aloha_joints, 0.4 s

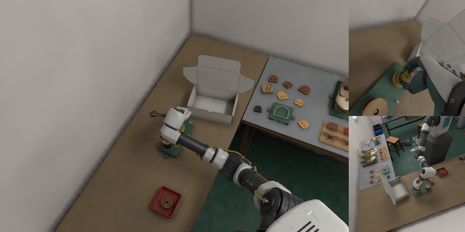R joints 28 37 78 -2 -96 72, 465 -592 886, 0 0 -100, 7 -100 0, 22, tips 9 28 124, 25 65 124, 6 66 125, -10 43 56, -22 42 51. Torso joints 325. Base. Camera 204 145 2051, 21 -54 -82, -95 -30 -4
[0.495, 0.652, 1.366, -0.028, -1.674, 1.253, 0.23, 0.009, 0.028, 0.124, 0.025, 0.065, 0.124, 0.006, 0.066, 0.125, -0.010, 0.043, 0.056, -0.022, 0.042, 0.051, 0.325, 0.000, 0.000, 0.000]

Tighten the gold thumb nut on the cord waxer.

[0.502, 0.648, 1.354, -0.038, -1.675, 1.254, 0.07, 0.022, 0.054, 0.115, 0.022, 0.054, 0.121, 0.005, 0.052, 0.119, -0.011, 0.043, 0.056, -0.021, 0.042, 0.051, 0.325, 0.000, 0.000, -0.001]
